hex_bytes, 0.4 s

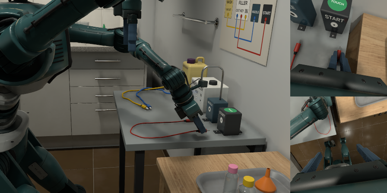R -41 123 866, 0 100 0, 17 0 -99, 110. L 210 419 959, 53 84 10, 17 0 -98, 11. Base. Camera 452, 1 31 95, 100 -4 0

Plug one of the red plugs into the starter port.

8008008008008008000009D46D77FC7F77EB801FF3800800800
